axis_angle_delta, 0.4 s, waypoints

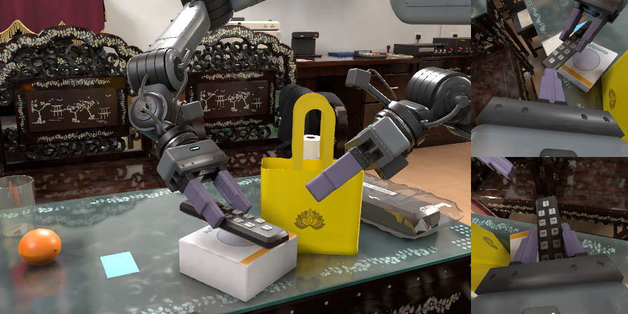R 563 -182 116, 12 82 -56, 99 -14 1, 46. L 523 -60 167, 62 -53 -58, -78 -53 -35, 0. Base. Camera 1077 217 386, -77 -58 -28, -60 80 0

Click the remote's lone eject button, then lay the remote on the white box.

right position: 0.0 0.1 -0.2; rotation: 0.15 -0.16 -0.98 0.1; gripper: 3.6
left position: 1.7 -1.6 -0.2; rotation: -0.89 0.34 -0.31 0.1; gripper: 0.0
base: 0.0 0.0 0.0
